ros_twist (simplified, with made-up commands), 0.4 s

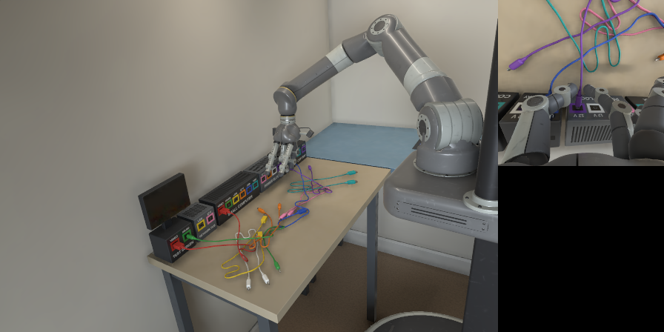R 641 -122 62, -2 14 -99, -15 98 14, 10, tips 0 -18 176, 30 125 157, 0 14 178, -30 120 161. Base. Camera -143 940 653, 63 -67 -40, -76 -64 -13

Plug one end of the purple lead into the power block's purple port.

twist: {linear: {x: 0.000, y: 0.000, z: 0.000}, angular: {x: 0.00, y: 0.00, z: 0.00}}
gripper: {position: 0.000}
thumb: {thumb_x: 0.000, thumb_y: 0.014, thumb_z: 0.001}
index: {index_x: 0.000, index_y: 0.000, index_z: 0.000}
middle: {middle_x: 0.000, middle_y: -0.019, middle_z: 0.001}
ring: {ring_x: 0.000, ring_y: 0.000, ring_z: 0.000}
cmd_vel: {linear: {x: 0.000, y: 0.000}, angular: {z: 0.000}}
